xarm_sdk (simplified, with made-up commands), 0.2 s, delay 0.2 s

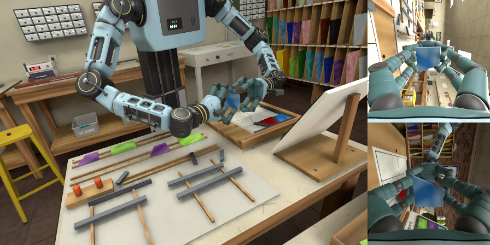R 392 -42 963, 0 100 0, -1 0 100, 44, tips 19 -31 116, 19 29 116, -19 33 117, -19 -33 117. L 410 -17 964, 1 -100 0, 0 0 100, 62, tips 19 39 131, 19 -39 131, -19 -39 131, -19 39 131. Base. Camera 818 -554 1211, -74 52 -43, 62 77 -13
right.set_servo_cartesian([391.7, -42.3, 962.7, 90.2, 0.3, -179.7])
right.set_gripper_position(337)
right.move_thumb(18.6, -31.5, 116.4)
right.move_index(18.6, 29.1, 115.9)
right.move_middle(-18.6, 33.4, 116.7)
right.move_ring(-18.6, -32.7, 116.6)
left.set_servo_cartesian([410.0, -17.3, 964.2, 89.8, -0.1, 0.4])
left.set_gripper_position(472)
left.move_thumb(18.6, 39.0, 131.1)
left.move_index(18.6, -39.2, 130.9)
left.move_middle(-18.6, -39.0, 131.2)
left.move_ring(-18.6, 38.6, 131.3)
base.move(0.0, 0.0, 0.0)

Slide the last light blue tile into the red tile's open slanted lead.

right.set_servo_cartesian([391.7, -42.4, 962.7, 90.3, 0.3, -179.7])
right.set_gripper_position(333)
right.move_thumb(18.6, -30.6, 116.3)
right.move_index(18.6, 29.9, 116.2)
right.move_middle(-18.6, 28.4, 115.5)
right.move_ring(-18.6, -29.9, 116.2)
left.set_servo_cartesian([411.4, -31.7, 963.9, 89.9, 2.8, 0.4])
left.set_gripper_position(470)
left.move_thumb(18.6, 38.9, 130.4)
left.move_index(18.6, -39.1, 130.4)
left.move_middle(-18.6, -39.4, 131.3)
left.move_ring(-18.6, 39.5, 131.3)
